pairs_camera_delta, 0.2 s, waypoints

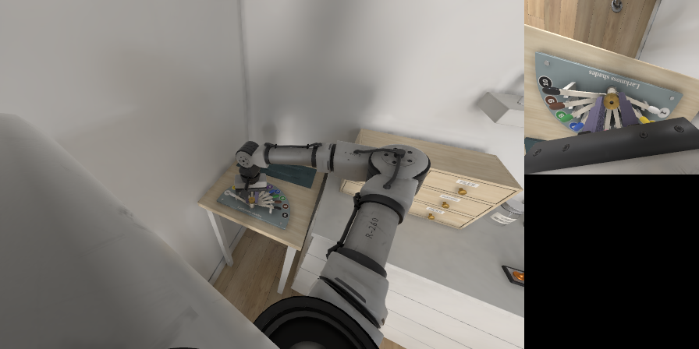R -41 99 693, 0 72 69, -100 5 -5, 25. Camera 1418, 0 -72 -70

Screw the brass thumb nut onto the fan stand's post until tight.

position x=+0 y=-1 z=+1 rotation rx=+0.0 ry=+20.1 rz=+19.5 grip=-25
